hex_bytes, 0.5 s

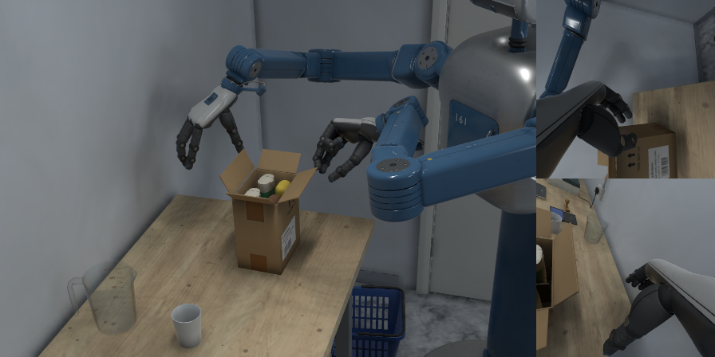R -204 933 1841, 0 100 0, -89 0 -45, 136, tips 21 -15 175, 30 148 177, 6 149 178, -18 150 173, -40 147 146. L 115 957 1763, -66 69 -30, 48 8 -87, 36, tips 21 -38 176, 33 -95 178, 9 -95 178, -14 -57 93, -30 -55 84. Camera 1165, -3 48 87, 100 5 0

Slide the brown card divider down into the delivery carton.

7FB7F77FD800800800000800800800800800800800800800800800800800800800AD1812C8D8B65EE9AABB8800800800800800800800800800800800800800800800
